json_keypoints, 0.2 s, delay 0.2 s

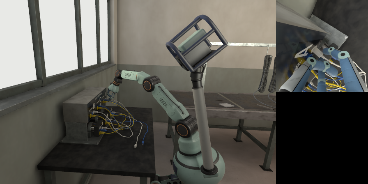R 589 -389 166, 43 0 -90, -90 0 -43, 22, tips 0 28 102, 14 3 145, -12 5 145. Base. Camera 253 1047 599, 5 -97 -24, -100 -6 3
{"arm": {"points": [537.4, -388.9, 274.7, 607.8, -389.2, 175.3, 570.3, -389.2, 157.4], "thumb": [0.0, 28.5, 101.8], "index": [14.0, 2.9, 145.1], "middle": [-12.5, 5.3, 145.3]}, "base": [0.0, 0.0, 0.000]}

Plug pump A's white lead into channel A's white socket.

{"arm": {"points": [538.8, -388.7, 274.7, 613.8, -388.9, 177.5, 566.7, -388.9, 155.1], "thumb": [0.0, 28.4, 101.9], "index": [19.1, 6.7, 146.5], "middle": [-20.1, 7.5, 146.7]}}
